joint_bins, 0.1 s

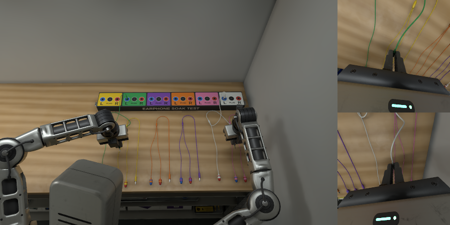R joints 120 59 -115 69 -80 93 -4, 498 -462 78, 6 -5 -100, 20 -98 6, 7. L joints 123 14 -114 87 -59 75 75, 463 24 77, 8 -5 -100, 21 -98 6, 7. Torso joints 241. Base. Camera 15 -197 977, 57 2 -82, 4 -100 1

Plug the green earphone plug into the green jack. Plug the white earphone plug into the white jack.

124 129 133 120 128 113 110 0 130 118 124 120 118 121 142 0 128 128 128 128
